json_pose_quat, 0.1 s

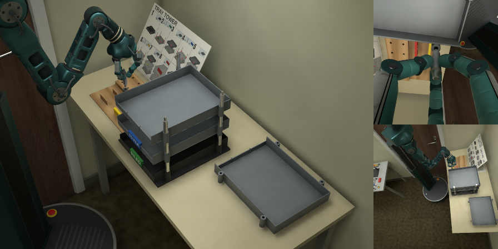R 341 204 313, 0 -1 -100, -95 -31 0, 9, tips 0 -13 151, 11 6 152, -12 7 152. Base. Camera 695 -1142 1363, -7 73 -68, 100 10 0
{"arm": {"position": [0.341, 0.204, 0.313], "rotation": [0.003, 0.809, -0.588, 0.001], "gripper": 0.009, "thumb": [0.000, -0.013, 0.151], "index": [0.011, 0.006, 0.152], "middle": [-0.012, 0.007, 0.152]}, "base": [0.000, 0.000, 0.000]}

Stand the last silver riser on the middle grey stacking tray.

{"arm": {"position": [0.340, 0.205, 0.309], "rotation": [0.003, 0.801, -0.598, 0.001], "gripper": 0.000, "thumb": [0.000, -0.002, 0.146], "index": [-0.005, -0.003, 0.142], "middle": [0.004, -0.003, 0.142]}}
